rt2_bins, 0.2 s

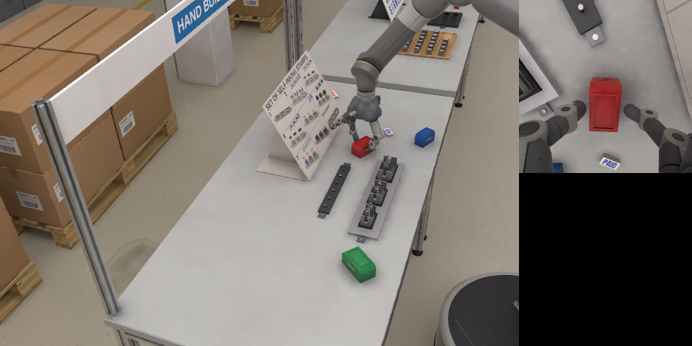R 451 -478 908, 0 0 -100, 37 -93 0, 54, tips 0 -40 176, 30 125 157, 0 37 178, -30 125 157. Base. Camera 1157 1015 2028, -17 -78 -60, -96 27 -7

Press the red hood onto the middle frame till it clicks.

0 128 128 126 128 128 128 213 128 133 128 128 128 128 128 124 128 128 128 128 128 128 128
